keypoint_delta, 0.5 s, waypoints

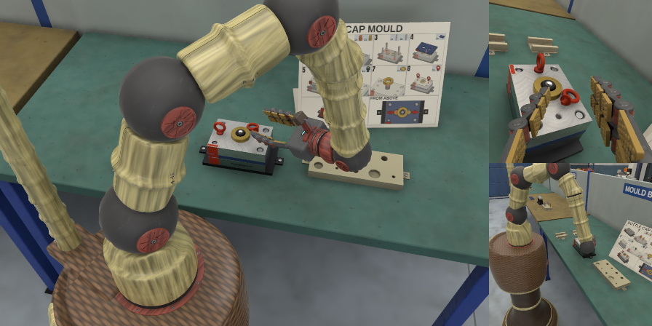R 41 808 851, -65 34 68, 59 -34 73, 56. Base. Camera 1807, -1 75 67, 100 2 0

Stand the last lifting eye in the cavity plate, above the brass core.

R463441545570610429521591470 B500500500
